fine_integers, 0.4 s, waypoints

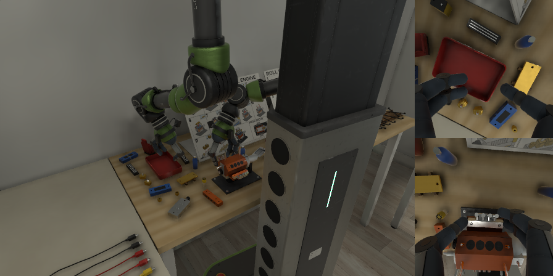R 219 85 854, 0 0 -100, 26 -97 0, 53, tips 0 -35 145, 12 30 146, -12 39 147. L 330 259 850, 18 -8 -98, -89 -44 -13, 48, tips 0 33 130, 12 -32 131, -12 -32 131. Base. Camera -519 488 1421, 79 -36 -50, -43 -90 -3
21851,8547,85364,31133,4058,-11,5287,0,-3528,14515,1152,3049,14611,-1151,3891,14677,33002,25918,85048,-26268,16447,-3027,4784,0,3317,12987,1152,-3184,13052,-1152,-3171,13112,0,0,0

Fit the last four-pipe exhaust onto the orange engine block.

21834,8596,85329,31136,4059,-8,6947,0,-4420,14517,1152,4273,14612,-1151,4763,14711,32985,25907,85056,-26269,16447,-3023,4795,0,3275,12991,1152,-3228,13124,-1152,-3163,13122,10,-12,-1
